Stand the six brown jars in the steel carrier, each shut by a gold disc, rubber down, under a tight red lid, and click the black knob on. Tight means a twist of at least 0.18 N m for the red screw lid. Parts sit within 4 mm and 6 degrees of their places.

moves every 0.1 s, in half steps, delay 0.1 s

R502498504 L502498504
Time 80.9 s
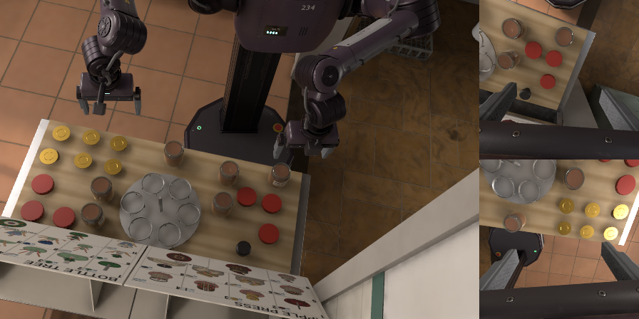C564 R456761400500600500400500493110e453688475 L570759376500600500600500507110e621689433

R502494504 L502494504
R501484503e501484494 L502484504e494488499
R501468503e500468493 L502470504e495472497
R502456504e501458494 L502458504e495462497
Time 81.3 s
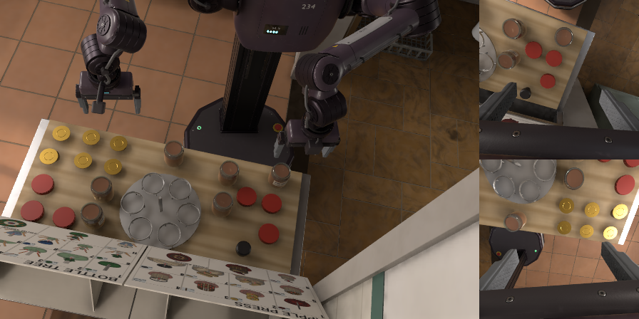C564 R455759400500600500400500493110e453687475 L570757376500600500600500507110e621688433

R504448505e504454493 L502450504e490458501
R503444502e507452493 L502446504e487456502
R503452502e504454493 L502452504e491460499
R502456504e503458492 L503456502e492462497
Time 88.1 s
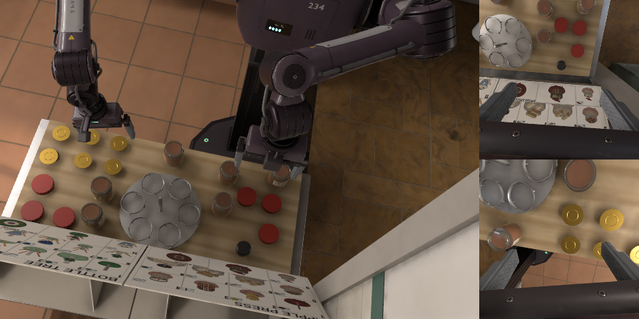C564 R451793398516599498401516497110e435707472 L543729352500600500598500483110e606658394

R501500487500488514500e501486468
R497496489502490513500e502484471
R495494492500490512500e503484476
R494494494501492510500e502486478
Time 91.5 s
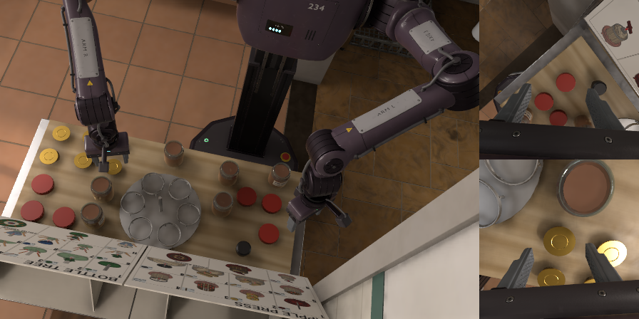C564 R449821394500600500401500483068e436709454 L577783342506599490414500449072e631679381

L522562495485580498500e541544495
L518564497482580498500e552558497
L514566497476578504500e571578504
L510564499471572508500e582578516
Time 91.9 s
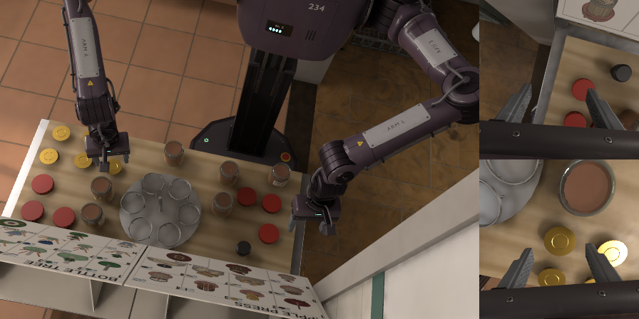C564 R449821394500600500401500483068e436709454 L581797340498597478400500508072e641689380

L500548531464550513500e582568527
L484528568461526518500e574562529
L472510591464512520500e564562533
L469500596470506519500e547562534
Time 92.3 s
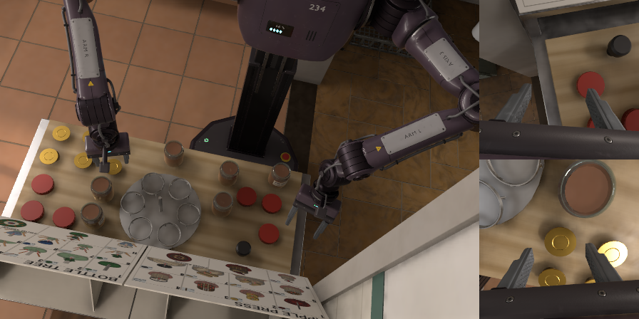C564 R450821394500600500401500483068e436709454 L581808346479588458411500545072e658705386

L473496585474502515500e533554527
L478500573479502511500e517546518
L480500563482502510500e505536508
L483500553485502509500e484524492
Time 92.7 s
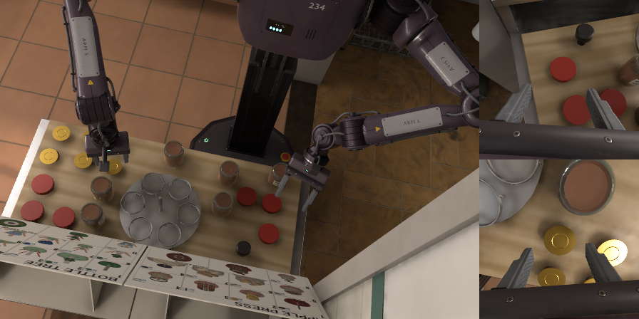C564 R449821394500600500401500483068e436709454 L574808365469576443412500548072e666716392

L486498545488502509500e460510473
L485498543489502507500e441508463
L483496539489502507500e441532473
L486498538489500507500e455566493
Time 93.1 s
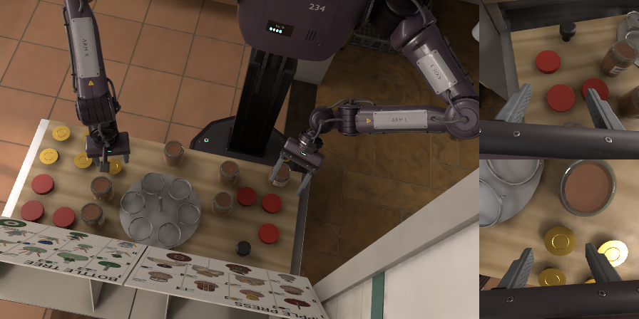C564 R450821394500600500401500483068e436709454 L570808375464568436413500549072e659720387

L490498536489500507500e461582506
L490498536489500507500e456580510
L485498535490500508500e475584529
L482498536490500508500e512598564
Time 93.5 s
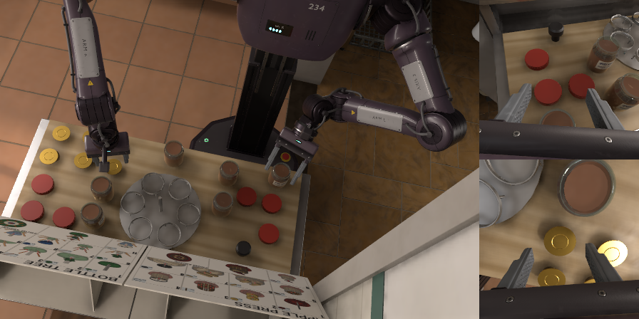C564 R450821394500600500401500483068e436709454 L567808383461562432413500550072e649735387

L485498535489500507500e545604598
L484498537486500508500e545598617
L476500542482500510500e522588620
L467502545479500511500e499574608
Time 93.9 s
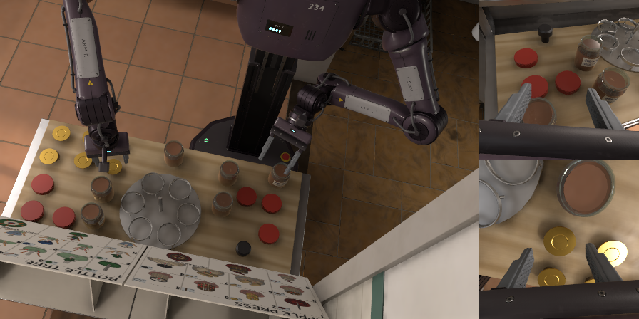C564 R450821394500600500401500483068e436709454 L563808391458555428413499550072e655757406

L452508543479500511500e479564595
L430520529481502512500e459558585
L418532515484502511500e447550578
L420538504489500507500e445542574
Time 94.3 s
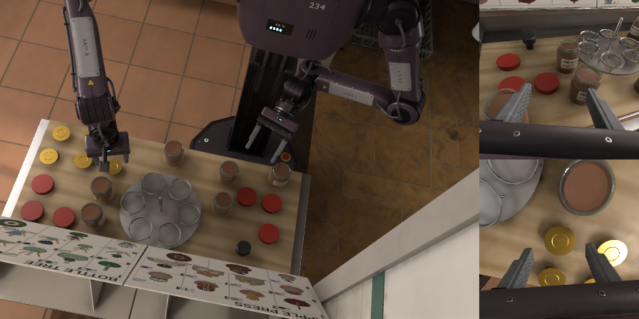C564 R449821394500600500401500483068e436709453 L552811399454541421414500550072e650772428

L441534501494500506500e457528558
L473518502
hold
hold
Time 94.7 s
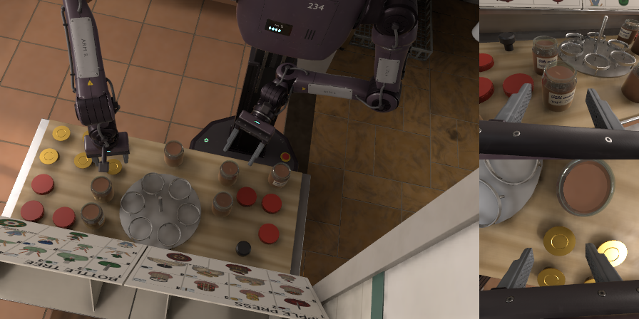C564 R449821394500600500401501483068e436709453 L539818400453534419413500550072e641778440

hold
hold
hold
R499498502 L501498503
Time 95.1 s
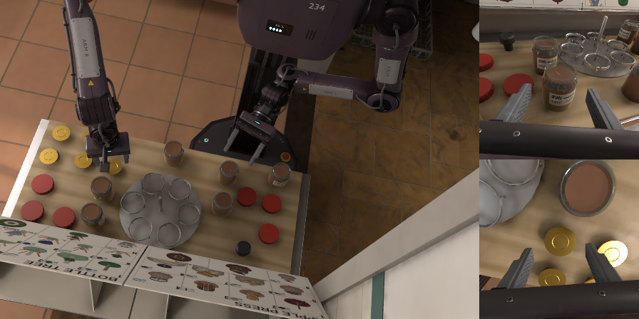C564 R450821394500600500401500483068e436709453 L539818400453534419414499550072e642778440

L502498504
R502498501
hold
hold
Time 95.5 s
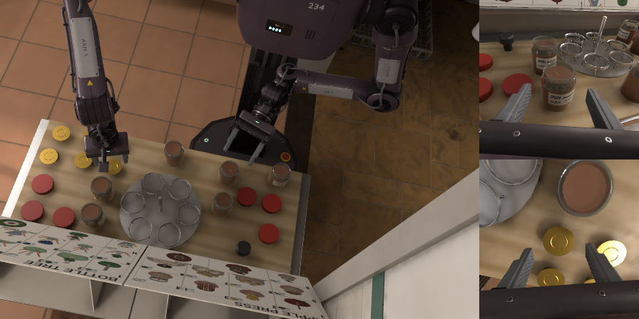C564 R449821394500600500401500483068e436709453 L539817400452534419414499550072e642778440

R503514502 L489516484
R503530502 L477534465
R502536501 L476536459498500499500
R501532498 L481530467
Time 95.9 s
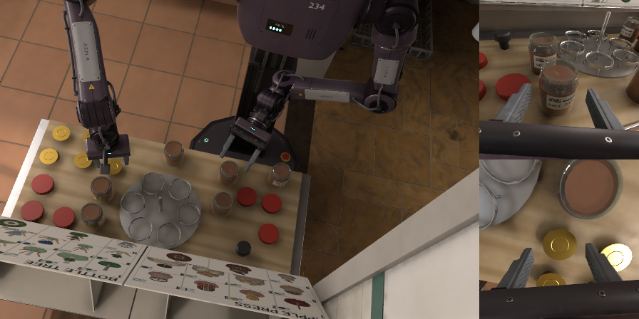C564 R449826394500600500401500483068e437710452 L535822395453534419414500550072e639779439

R504524500 L487522475
R505516503 L492512483
R502506504 L498504492
hold
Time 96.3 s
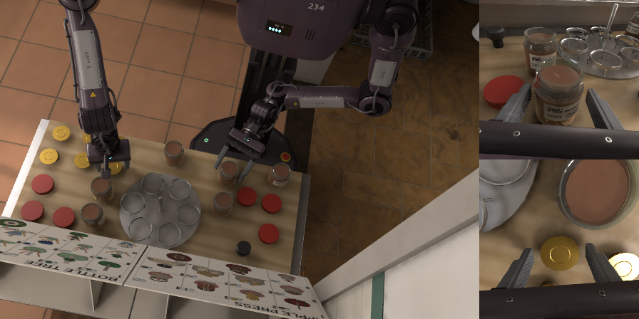C564 R450831394500600500401500483068e438713449 L532827389453534419414500550072e635779437

R502498501
hold
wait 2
R503498502499500502500
R504496500
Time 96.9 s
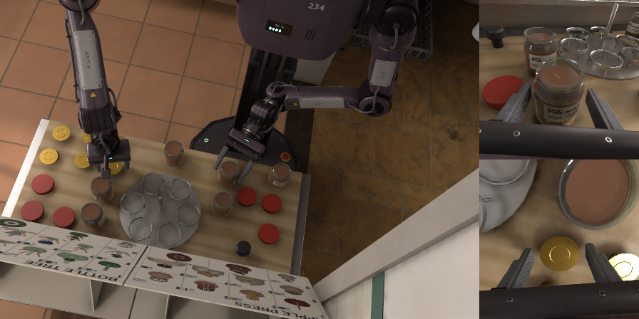C564 R449831394500600500401500483068e438713449 L532827389453534419414500550072e635779437

hold
L503500502
hold
hold
R501498503500500500468 L502498501500500500472
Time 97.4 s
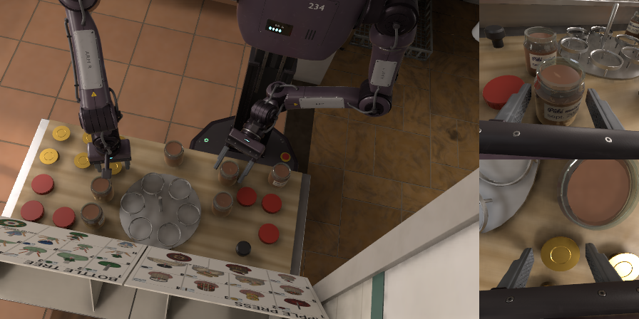C564 R450831393500600500401500483068e438713449 L532827389453534419414500550072e635779437

hold
hold
R503498502
L503498502
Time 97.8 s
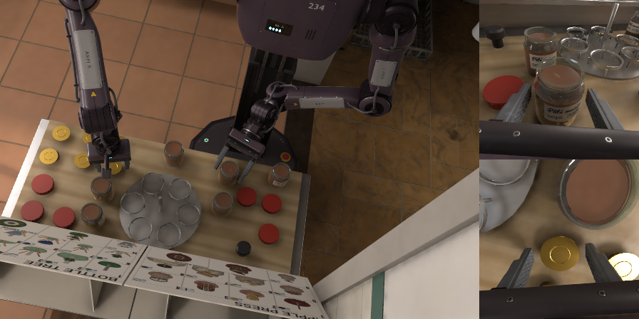C564 R449831393500600500401500483065e438713449 L532827389453534419414500550071e635779437

hold
hold
hold
R509484501500494500500
R521458501500484500500
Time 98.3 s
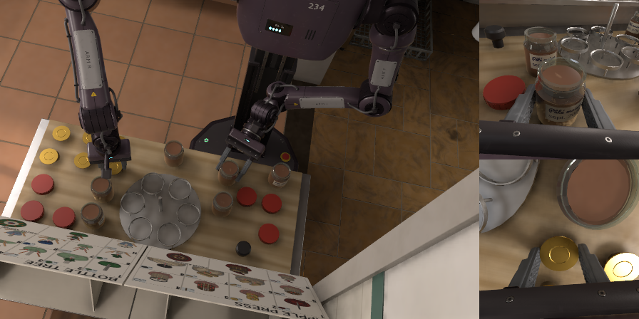C564 R450831393500600500401500483050e438713449 L532827389453534419414500550057e635779437

R542442500500470500500
R567442499500456500500
R584450498500448500500
R591460498500446500500e508484468
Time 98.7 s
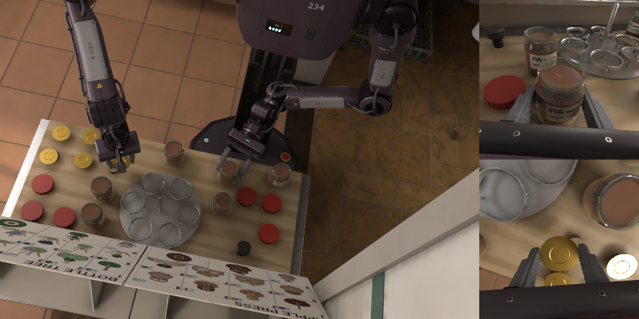C564 R458821393500600500407500462049e437709451 L532827389453534419414500550057e635779437

R595468498500444500500
R595472498500444500500
R597476499500444500500
R598478497500446500500e528490435
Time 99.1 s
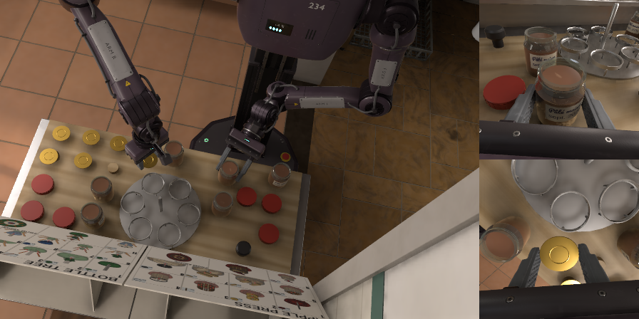C564 R478813393500600500431500427049e439707444 L533827389453534419414500550057e635779437

R600482498502446501500e536490426
R600486498500444500500e544492426
R600490498501444498500
R598492497500446500500
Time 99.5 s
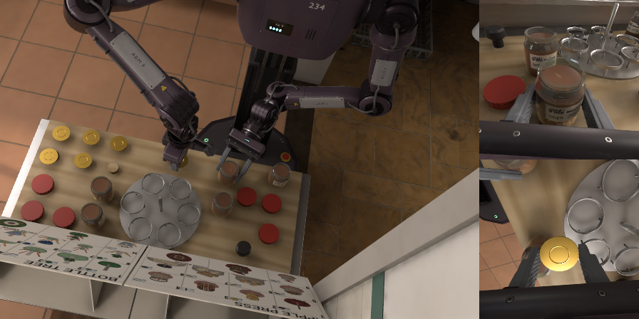C564 R500810392500600500468500405049e447705429 L533827389453534419414500550057e635779437

R600496498500446500500
R600502498500444500500
R594508500498448499500e572506437
R585514499498454499500e569508446
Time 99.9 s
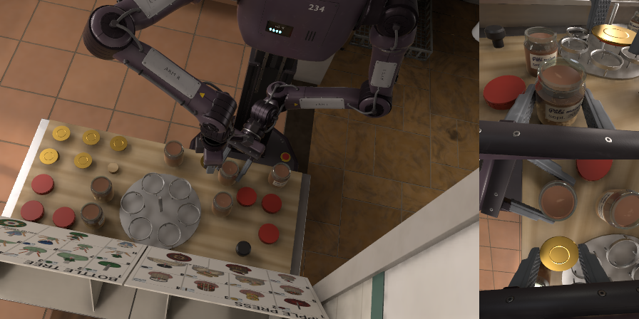C564 R521809391500600500509500400049e460705413 L533827389453534419414500550057e635780437

R559514499501466498500e550508465
R528506501
R505500503498498499500
R498498503
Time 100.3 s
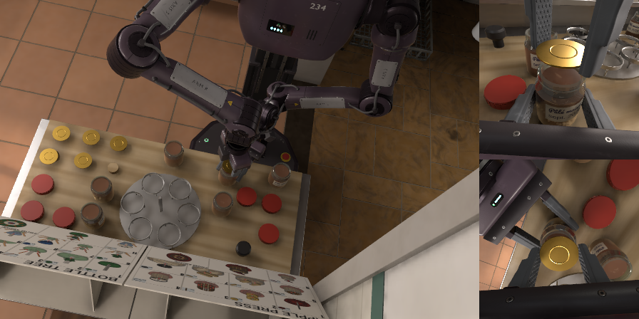C564 R534812391500600501534500406049e471706405 L533827389453534419414500550057e635779437

R498498503500500500500
hold
R500500500
R502512501
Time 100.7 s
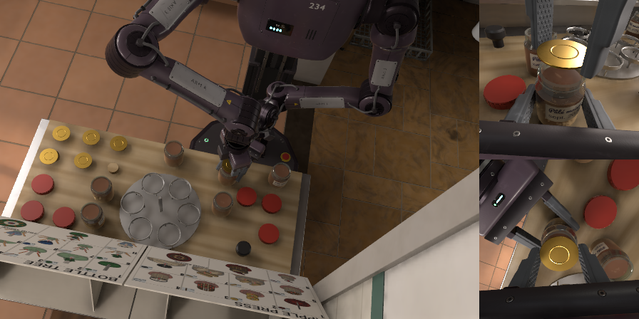C564 R534812391501600500534500406049e471706406 L533827389453534419414500550057e635779437

R503524502
R502524504
R501516503
R501508503
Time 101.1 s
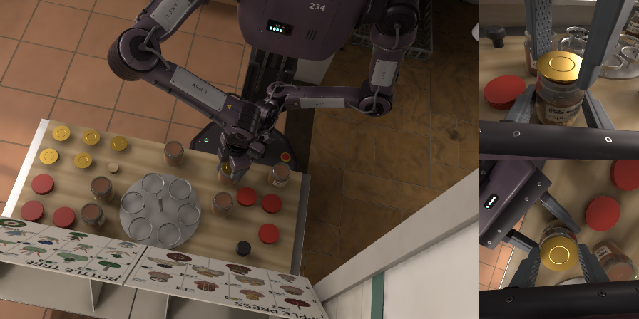C564 R534816391500600500534500406049e472709405 L533827389453534419414500550057e635779437

hold
hold
R501508503497500501525
hold
hold
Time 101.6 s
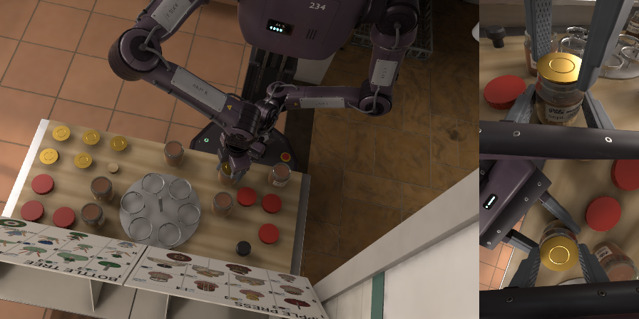C564 R534816391500600501534501406049e472709405 L533827389453534419414500550057e635779437

hold
hold
hold
R504486500500490500500
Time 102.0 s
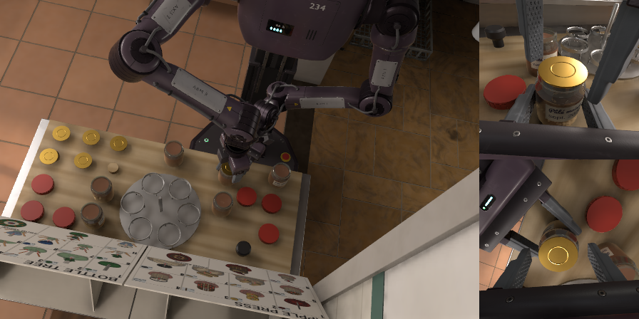C564 R534817391500600500534500406074e472710405 L533827389453534419414500550057e635779437

R508464498500476500500
R518454494500456500500
R529460492500434500500e525462487
R537472490500422500500e539468482
